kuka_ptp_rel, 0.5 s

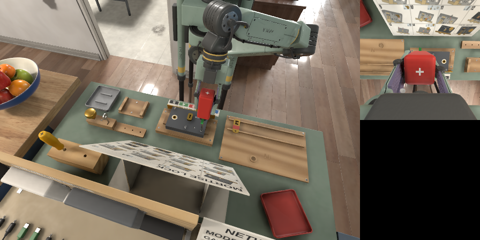R joints -84 108 47 125 63 101 128, 565 76 216, 31 0 -95, 1 -100 0, 41. Torso joints 605. Base. Camera 931 109 687, -51 -17 -84, -28 96 -2

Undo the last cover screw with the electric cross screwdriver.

PTP_REL {A1 0.03, A2 0.06, A3 -0.06, A4 -0.19, A5 -0.05, A6 0.09, A7 0.09}
GRIP(29.8)
